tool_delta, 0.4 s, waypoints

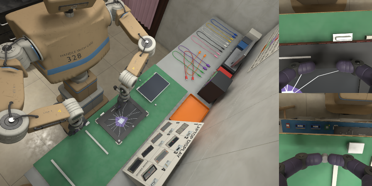R -142 970 276, 1 100 0, 66 -1 75, 7, tips 0 -13 130, 0 11 131. L 92 993 463, 0 100 0, 66 0 75, 30, tips 0 24 130, 0 -23 130. Base. Camera 1012, 18 85 49, 98 -21 0

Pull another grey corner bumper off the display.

R502487530501500500493t500508495i500487492 L501500510500500500521t500504504i500484508 B500500500
